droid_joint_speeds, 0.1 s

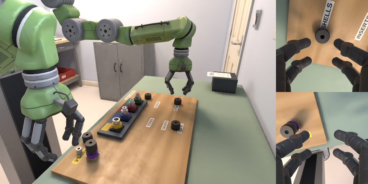R joints 12 -34 97 49 123 144 -145, 444 -272 108, 0 0 -100, -24 -97 0, 40, tips 18 -28 147, 18 28 147, -18 28 147, -18 -28 146. L joints 2 28 49 20 41 -121 53, 641 214 71, 0 0 -100, -97 -24 0, 37, tips 18 27 147, 18 -26 147, -18 -26 146, -18 27 146. Torso joints 733. Base. Camera 729 -501 374, -33 85 -40, 94 35 -2

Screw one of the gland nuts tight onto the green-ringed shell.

[0.00, 0.00, 0.00, 0.00, 0.00, 0.00, 0.00, 0.69, 0.000, 0.000, 0.000, 0.000, 0.000, 0.000, 0.000, 0.000, 0.000, 0.000, 0.000, 0.000, -0.01, -0.04, -0.09, -0.01, -0.12, 0.20, 0.24, 0.71, 0.000, 0.000, 0.000, 0.000, 0.000, 0.000, 0.000, 0.000, 0.000, 0.000, 0.000, 0.000, -0.001, 0.000, 0.000, 0.00]
